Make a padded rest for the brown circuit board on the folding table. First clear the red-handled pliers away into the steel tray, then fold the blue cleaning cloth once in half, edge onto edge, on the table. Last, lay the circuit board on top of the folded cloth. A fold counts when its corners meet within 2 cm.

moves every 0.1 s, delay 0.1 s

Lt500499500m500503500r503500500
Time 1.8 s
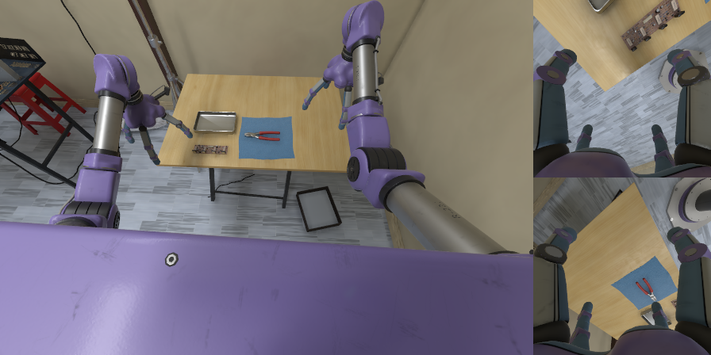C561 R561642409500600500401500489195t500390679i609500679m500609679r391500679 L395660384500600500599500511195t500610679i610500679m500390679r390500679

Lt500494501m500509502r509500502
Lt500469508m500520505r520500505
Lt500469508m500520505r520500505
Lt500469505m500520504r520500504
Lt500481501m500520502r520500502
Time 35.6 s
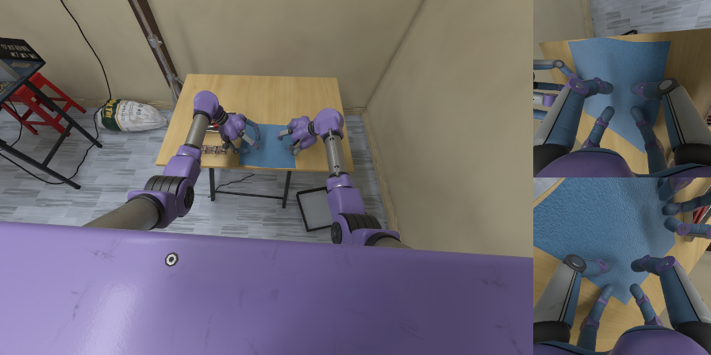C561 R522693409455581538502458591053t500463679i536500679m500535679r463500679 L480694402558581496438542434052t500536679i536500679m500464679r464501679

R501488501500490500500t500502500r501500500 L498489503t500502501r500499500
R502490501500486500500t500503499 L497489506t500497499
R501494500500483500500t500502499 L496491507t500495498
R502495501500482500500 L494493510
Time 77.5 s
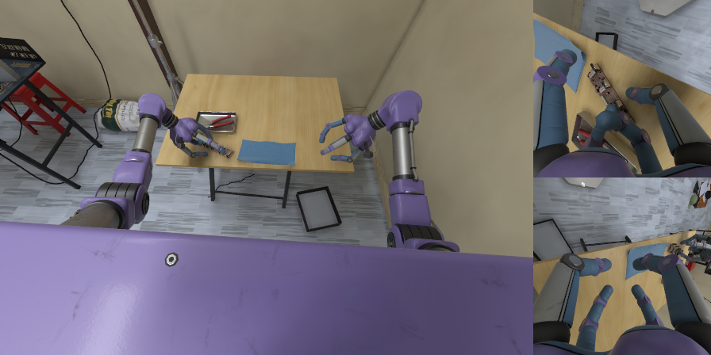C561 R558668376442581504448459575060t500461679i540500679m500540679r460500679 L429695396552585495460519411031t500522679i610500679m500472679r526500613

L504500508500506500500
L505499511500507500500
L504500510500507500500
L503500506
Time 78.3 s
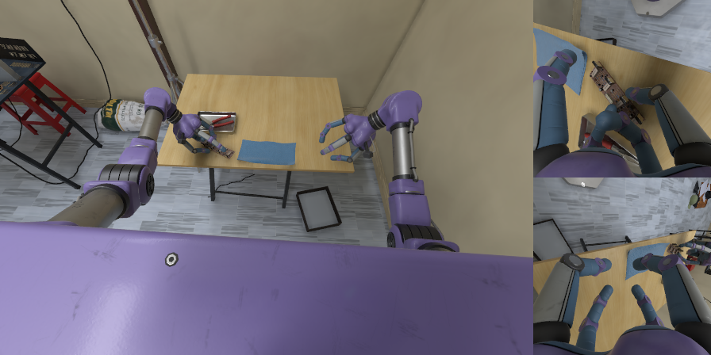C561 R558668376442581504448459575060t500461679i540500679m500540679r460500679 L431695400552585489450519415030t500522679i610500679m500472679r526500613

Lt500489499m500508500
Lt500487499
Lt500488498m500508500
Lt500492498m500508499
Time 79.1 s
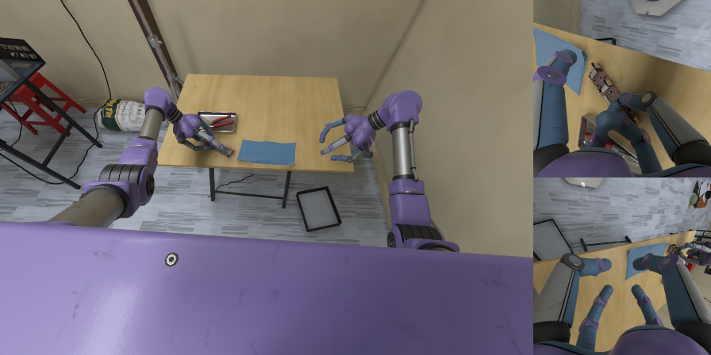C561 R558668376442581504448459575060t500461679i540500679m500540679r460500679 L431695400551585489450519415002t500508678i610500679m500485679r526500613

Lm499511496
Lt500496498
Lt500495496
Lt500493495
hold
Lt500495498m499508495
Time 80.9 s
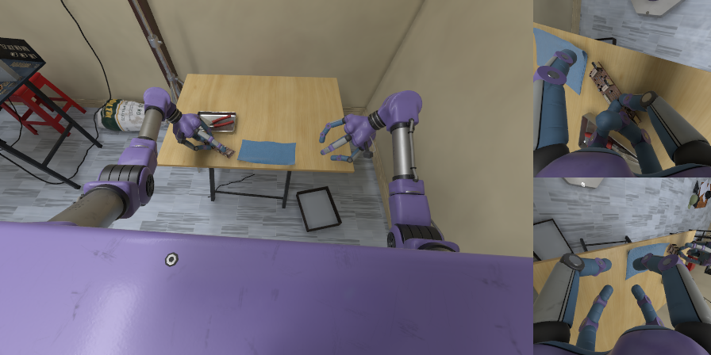C561 R558668376442581504448459575060t500461679i540500679m500540679r460500679 L431695400551585489450519415000t500506676i610500679m501487680r526500613

L500495500
L500494500
L500493500
L500493500
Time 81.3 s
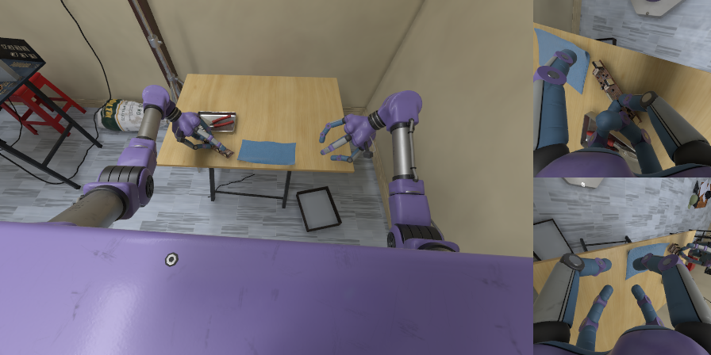C561 R558668376442581504448459575060t500461679i540500679m500540679r460500679 L431692400551585489450519415000t500505675i610500679m500486680r526500613

L500493500
L500495500
hold
hold
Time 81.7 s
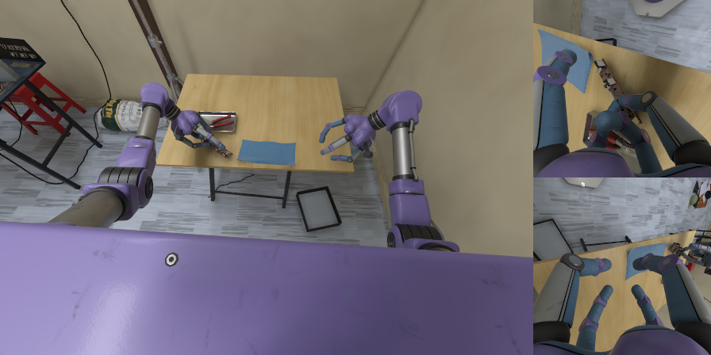C561 R558668376442581504448459575060t500461679i540500679m500540679r460500679 L431690400551585489450519415000t500504675i610500679m500485680r526500613

hold
L500499500502500498500
L500497499505500496500
L499496499506500495500
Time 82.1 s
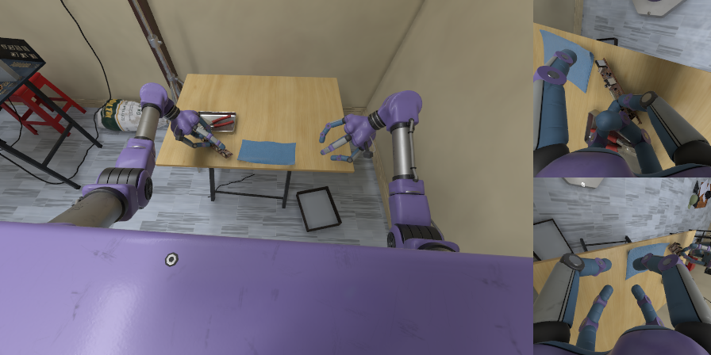C561 R558668376442581504448459575060t500461679i540500679m500540679r460500679 L431690400553584491451522416000t500504675i610500679m499485681r526500613

L499495499507500495500
L499494499507500494500
L499495498507500494500
L499494499508500494500
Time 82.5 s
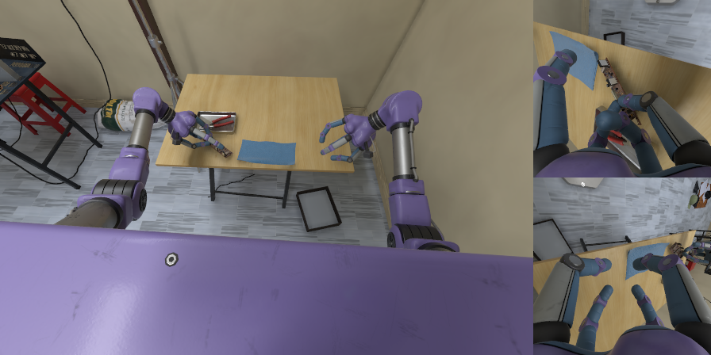C561 R558668376442581504448459575060t500461679i540500679m500540679r460500679 L431687400559581499453534419000t500503674i610500679m499485681r526500613

L500494499508500494500
hold
L499499500501500498500
hold
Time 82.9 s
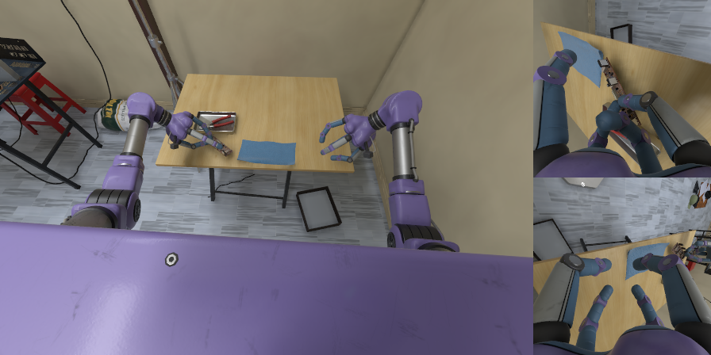C561 R558668376442581504448459575060t500461679i540500679m500540679r460500679 L431686400564577506455543422000t500503674i610500679m499485681r526500613

hold
L506499499501498500500
L511497498501496499500
L517497496501495498500
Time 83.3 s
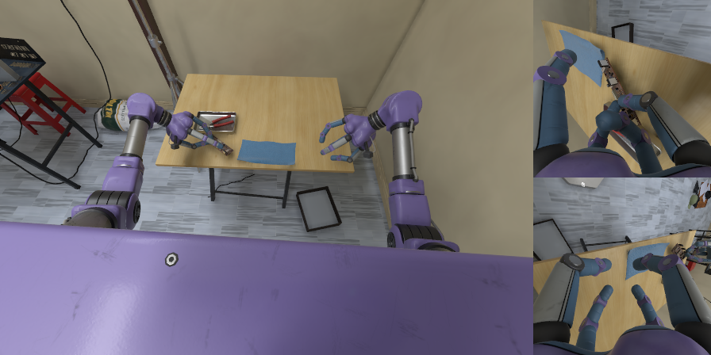C561 R558668376442581504448459575060t500461679i540500679m500540679r460500679 L433685400564576507457544421000t500503674i610500679m499485681r526500613

L520497495501494498500
L525497494501492498500
L528498494501491498500
L531500494502491497500
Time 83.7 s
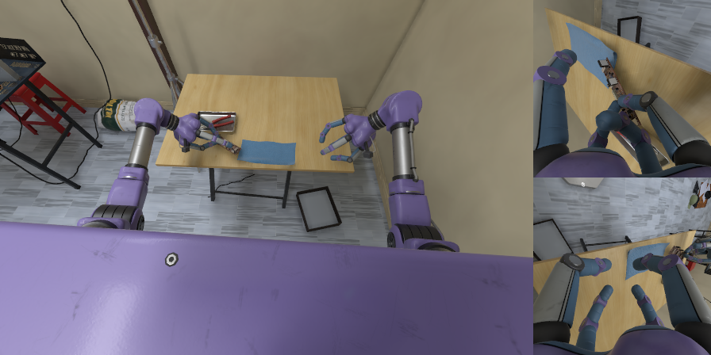C561 R558668376442581504448459575060t500461679i540500679m500540679r460500679 L442684398565575515466546418000t500503674i610500679m499484681r526500613

L532500494502490497500
L533500493501490497500
L533500494501490497500
L533501494502490497500
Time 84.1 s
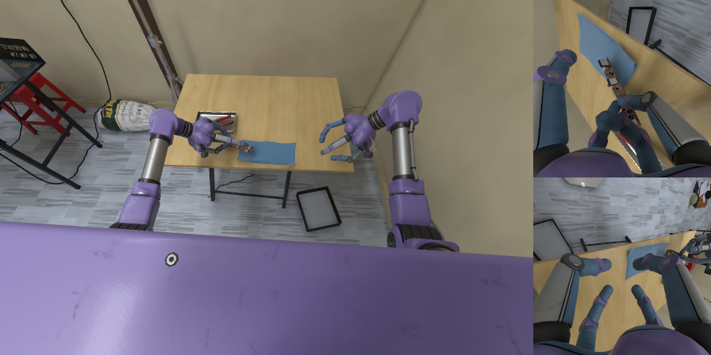C561 R558668376442581504448459575060t500461679i540500679m500540679r460500679 L456684396564572526480548415000t500503674i610500679m499484681r526500613

L534501493502489497500
L533501493501489496500
L533501494501490496500
L533502494501490497500
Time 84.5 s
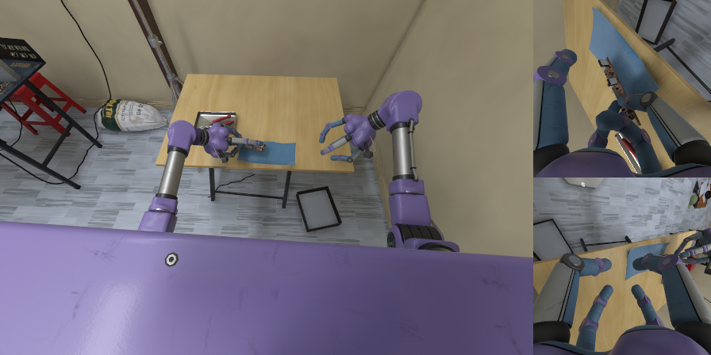C561 R558668376442581504448459575060t500461679i540500679m500540679r460500679 L470684393563568537496550414000t500503674i610500679m499484681r526500613

R500500500 L533503493501490497500
L531504494
L528507495500498499500
L523509496
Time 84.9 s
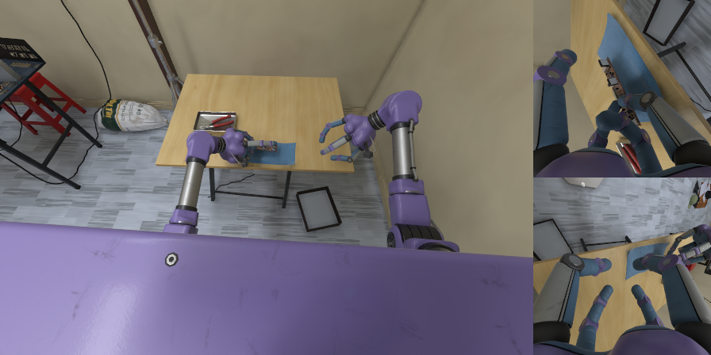C561 R558668376442581504448459575060t500461679i540500679m500540679r460500679 L484686391560566545507551414000t500503674i610500679m499484681r526500613

L518511496
L513510497
L509509498
L504505498
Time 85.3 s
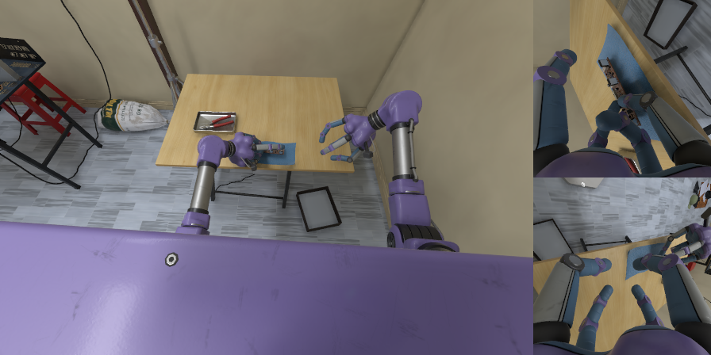C561 R558668376442581504448459575060t500461679i540500679m500540679r460500679 L491690390560566545508551414000t500503674i610500679m499484681r526500613

L501502499
hold
hold
L500502500
L499505499
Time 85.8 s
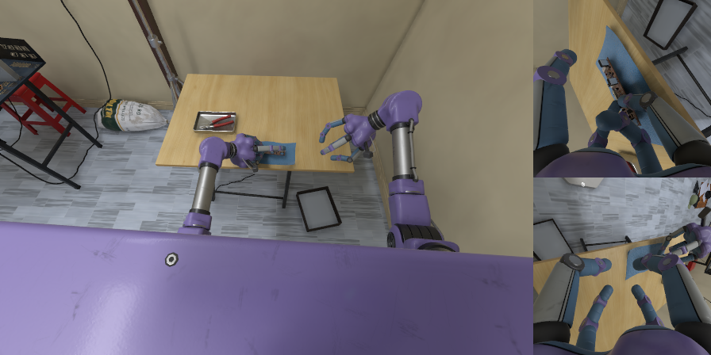C561 R558668376442581504448459575060t500461679i540500679m500540679r460500679 L492691389560566545508551414000t500503674i610500679m499484681r526500613

L499507498
L500507498
L500505499
L500503499
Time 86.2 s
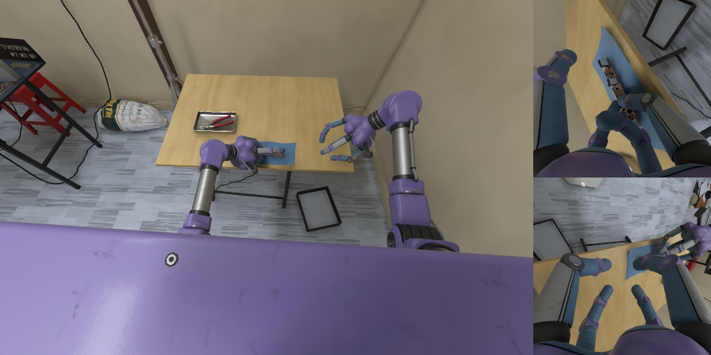C561 R558668376442581504448459575060t500461679i540500679m500540679r460500679 L491694389560566545508551414000t500503674i610500679m499484681r526500613

hold
hold
hold
Lt500512502m500492501
Lt500513502
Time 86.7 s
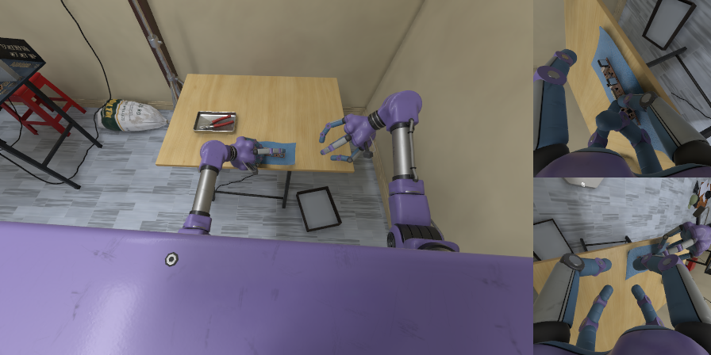C561 R558668376442581504448459575060t500461679i540500679m500540679r460500679 L491695388560566545508551414000t500503674i610500679m499484681r526500613

Lt500515503m500492501
Lt500512502m500492500
Lt500505503m501494500
Lt500501502m501496499
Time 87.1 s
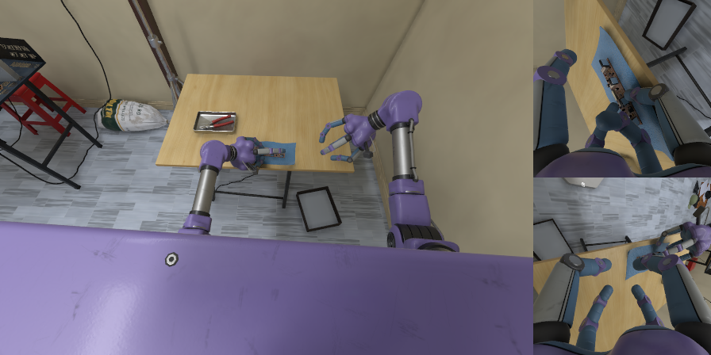C561 R558668376442581504448459575060t500461679i540500679m500540679r460500679 L491695388560566545508551414025t500521677i610500679m499475681r526500613

L500501500m501499498
Lm500500498
hold
hold
L499491500
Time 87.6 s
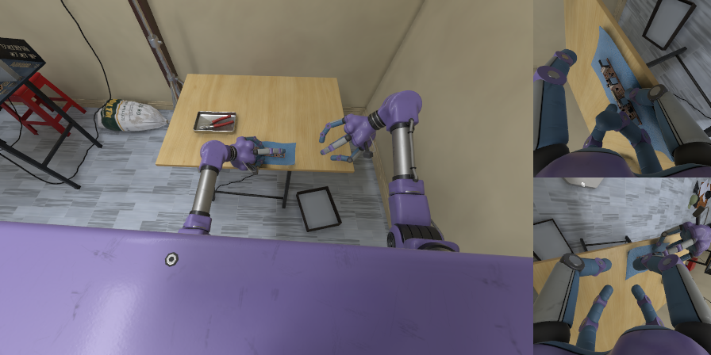C561 R558668376442581504448459575060t500461679i540500679m500540679r460500679 L491695388560566545508551414027t500520679i610500679m500473679r526500613

L499481500
L499471499
L496465499
L487463499
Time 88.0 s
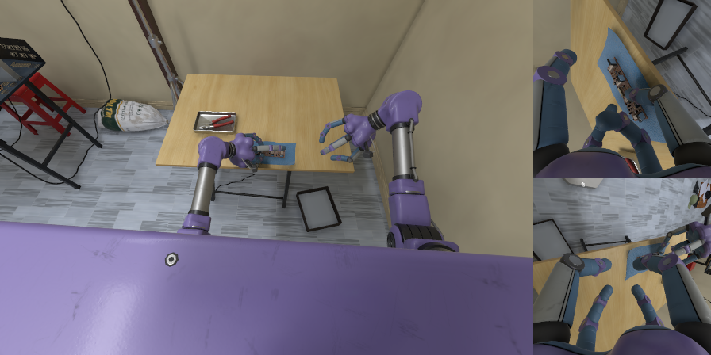C561 R558668376442581504448459575060t500461679i540500679m500540679r460500679 L491688388560566545508551414027t500520679i610500679m500473679r526500613

L477465500500500500500
L467472500
L460478500
L458483500
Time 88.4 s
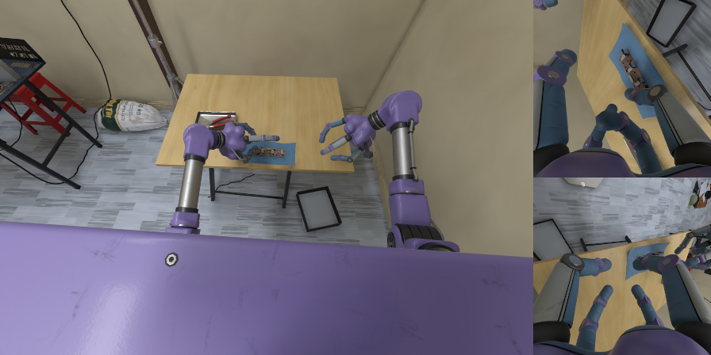C561 R558668376442581504448459575060t500461679i540500679m500540679r460500679 L482673388560566545508551415027t500520679i610500679m500473679r526500613

L460485500
L466487501
L474490501
L486495500
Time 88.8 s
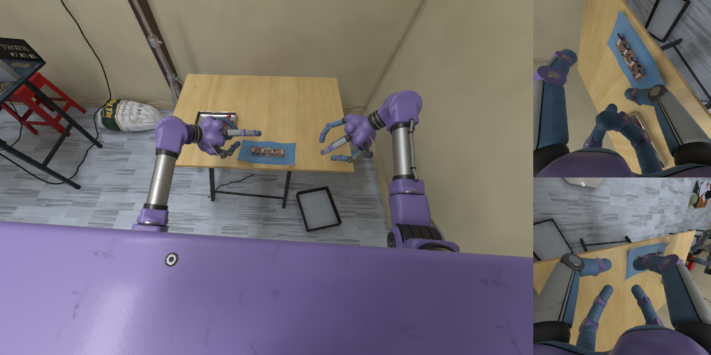C561 R558668376442581504448459575060t500461679i540500679m500540679r460500679 L465666388560566545508551414027t500520679i610500679m500473679r526500613

L495498500
hold
hold
hold
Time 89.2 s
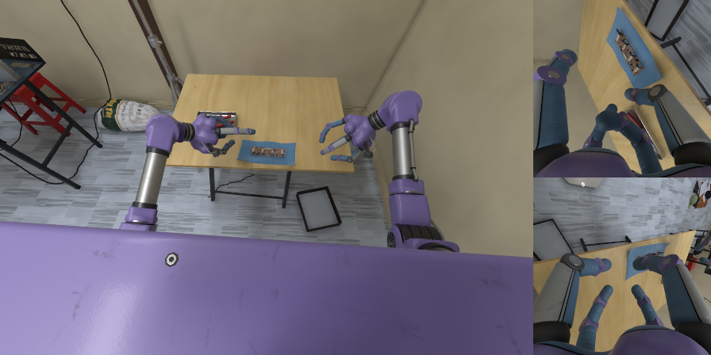C561 R558668376442581504448459575060t500461679i540500679m500540679r460500679 L461665388560566545508551414027t500520679i610500679m500473679r526500613

hold
hold
hold
hold
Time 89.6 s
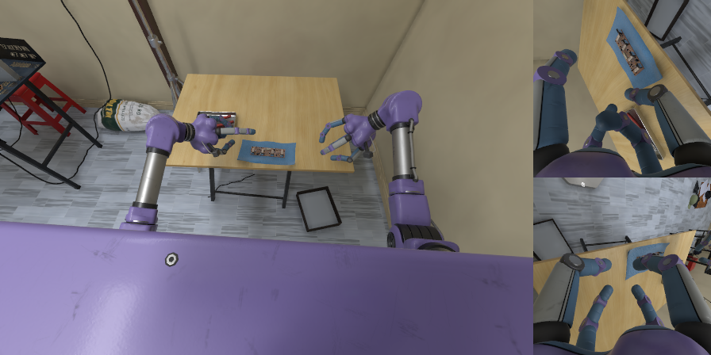C561 R558668376442581504448459575060t500461679i540500679m500540679r460500679 L461665388560566545508551415027t500520679i610500679m500473679r526500613

hold
hold
hold
hold
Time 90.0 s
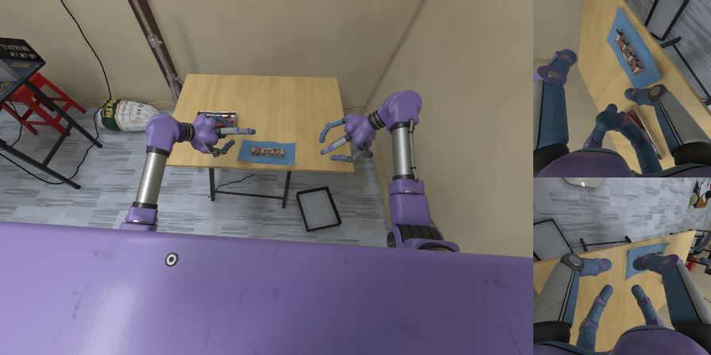C561 R558668376442581504448459575060t500461679i540500679m500540679r460500679 L461665388560566545508551415027t500520679i610500679m500473679r526500613

done
